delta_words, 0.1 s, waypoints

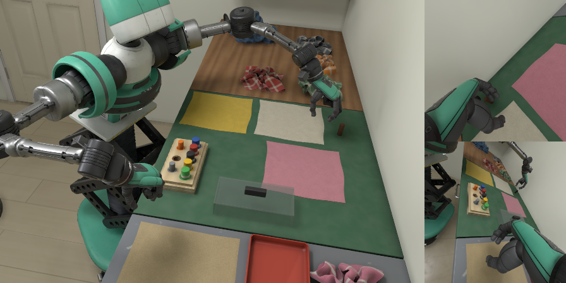R -136 666 637, 0 100 1, 70 -1 71, 33, tips 15 23 125, 23 71 126, 6 71 125, -10 40 66, -21 39 59. L 414 699 1093, -1 100 0, -93 -1 36, 39, tips 15 -19 124, 24 -74 125, 6 -74 125, -10 -40 66, -21 -39 59. Base. Camera 1643, 3 60 80, 100 -5 0

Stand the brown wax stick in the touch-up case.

R right 0 open 1t500500500i500500500m501500500r500500500l500501499 L right 25 away 8 cw 1 close 1t500500500i500500500m500500500r500500500l500500499 B500500500
